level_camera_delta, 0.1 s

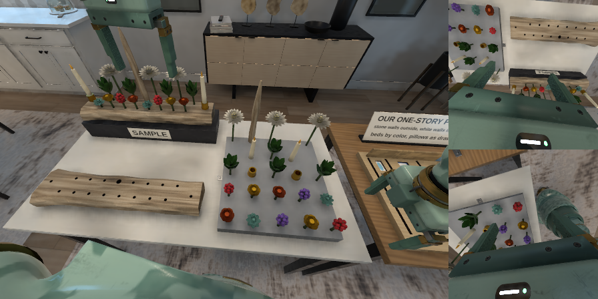R 358 394 138, -1 100 1, -9 1 -100, 110. L -161 160 355, 0 100 0, -97 0 25, 110. Base. Head 15 50. Camera 599, 0 76 64, 100 0 0

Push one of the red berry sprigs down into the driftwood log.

R500503501 L498502499
